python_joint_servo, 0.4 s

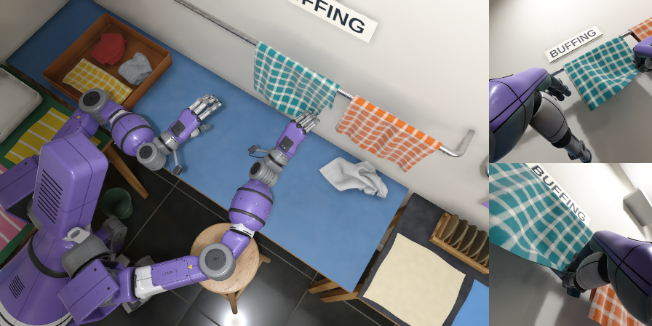R joints 135 34 -97 62 -47 -35 137, 855 -203 1080, 98 8 -17, 17 1 99, 0, tips 16 44 125, 22 52 126, 4 47 126, -12 47 121. L joints 127 25 -77 116 -7 -89 79, 644 4 1047, 90 1 -44, -44 0 -90, 92, tips 15 7 124, 21 -100 125, 4 -100 125, -12 -101 121. Torso joints 217. Base. Camera 340 -481 2126, 24 26 -93, 76 -65 1
right.servo_j([2.355, 0.594, -1.687, 1.086, -0.816, -0.619, 2.393])
right.gripper.move(0.000)
right.move_thumb(0.016, 0.044, 0.125)
right.move_index(0.022, 0.052, 0.126)
right.move_middle(0.004, 0.047, 0.126)
right.move_ring(-0.012, 0.047, 0.121)
left.servo_j([2.213, 0.439, -1.350, 2.028, -0.129, -1.560, 1.370])
left.gripper.move(0.092)
left.move_thumb(0.015, 0.007, 0.124)
left.move_index(0.021, -0.100, 0.125)
left.move_middle(0.004, -0.100, 0.125)
left.move_ring(-0.012, -0.101, 0.121)
torso.move(0.217)
base.move(0.000, 0.000, 0.000)

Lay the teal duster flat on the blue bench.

right.servo_j([2.348, 0.509, -1.681, 1.016, -0.849, -0.599, 2.438])
right.move_thumb(0.020, 0.082, 0.103)
right.move_index(0.018, 0.029, 0.114)
right.move_middle(0.005, 0.035, 0.119)
right.move_ring(-0.012, 0.048, 0.121)
left.servo_j([2.213, 0.440, -1.350, 2.029, -0.129, -1.559, 1.371])
base.move(0.000, 0.000, -0.042)
